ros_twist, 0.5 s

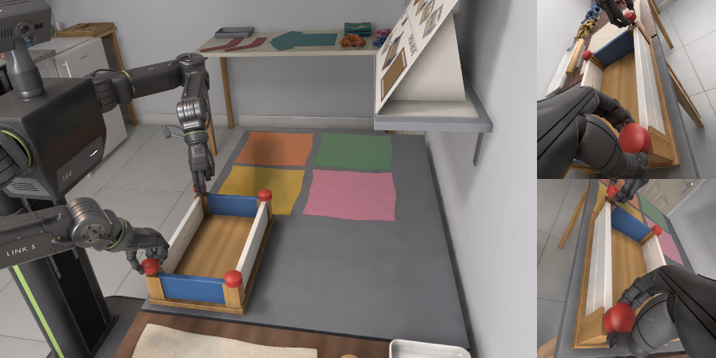R 396 -215 107, 1 0 -100, 49 87 0, 28, tips 12 17 104, 19 57 105, 5 58 105, -8 36 47, -18 35 43. L 394 91 107, -2 2 -100, -43 90 3, 29, tips 14 -16 104, 19 -58 105, 6 -57 105, -8 -36 47, -18 -35 43. Base. Camera 832 -811 713, -22 82 -52, 97 22 -7

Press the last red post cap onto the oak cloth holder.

right_twist: {linear: {x: 0.000, y: 0.000, z: -0.014}, angular: {x: 0.00, y: 0.00, z: 0.00}}
right_gripper: {position: 0.013}
right_thumb: {thumb_x: 0.000, thumb_y: 0.000, thumb_z: 0.000}
right_index: {index_x: 0.000, index_y: 0.000, index_z: 0.000}
right_middle: {middle_x: 0.000, middle_y: 0.000, middle_z: 0.000}
right_ring: {ring_x: 0.000, ring_y: 0.000, ring_z: 0.000}
right_little: {little_x: 0.000, little_y: 0.000, little_z: 0.000}
left_twist: {linear: {x: 0.000, y: 0.001, z: -0.012}, angular: {x: -0.01, y: -0.01, z: 0.00}}
left_gripper: {position: 0.013}
left_thumb: {thumb_x: 0.000, thumb_y: 0.000, thumb_z: 0.000}
left_index: {index_x: 0.000, index_y: 0.000, index_z: 0.000}
left_middle: {middle_x: 0.000, middle_y: 0.000, middle_z: 0.000}
left_ring: {ring_x: 0.000, ring_y: 0.000, ring_z: 0.000}
left_little: {little_x: 0.000, little_y: 0.000, little_z: 0.000}
cmd_vel: {linear: {x: 0.000, y: 0.000}, angular: {z: 0.000}}
